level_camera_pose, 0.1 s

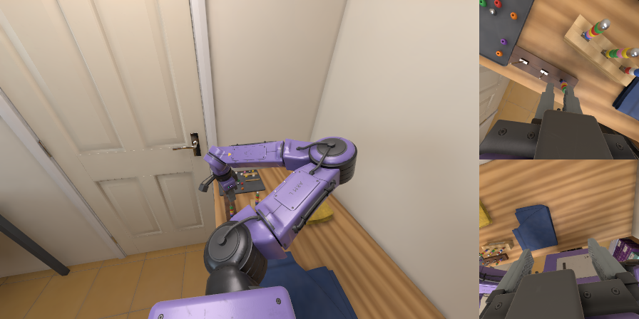R 299 140 -11, 0 100 0, 10 0 -99, 94. L -37 496 480, 18 98 10, 48 0 -88, 19. Base. Head 84 33. Camera 636, 0 54 84, 100 0 0
R575535247500600500510500401094 L491624370518598510548500412019 B500500500 E500500

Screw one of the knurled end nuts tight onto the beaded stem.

R575535248 L492623385514599508551500414019
